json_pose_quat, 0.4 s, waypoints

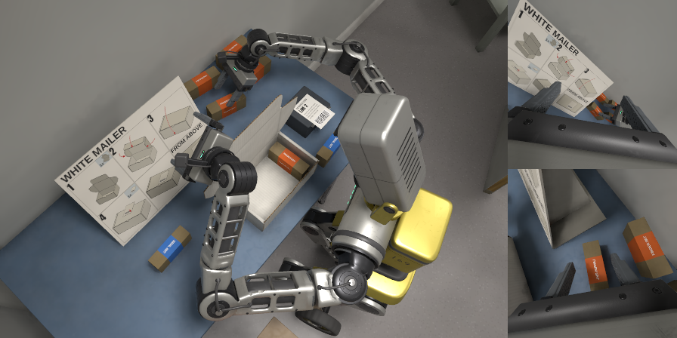R 588 -184 103, 30 48 -82, 85 -53 0, 66. L 509 119 371, 79 -34 -51, -5 -87 49, 110. Base. Camera 198 462 1217, 16 -38 -91, -89 -45 3
{"right": {"position": [0.588, -0.184, 0.103], "rotation": [0.145, -0.836, -0.461, -0.261], "gripper": 0.066}, "left": {"position": [0.509, 0.119, 0.371], "rotation": [0.240, 0.864, 0.089, 0.434], "gripper": 0.110}, "base": [0.000, 0.000, 0.000]}

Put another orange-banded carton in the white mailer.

{"right": {"position": [0.593, -0.176, 0.053], "rotation": [0.146, -0.834, -0.465, -0.260]}}
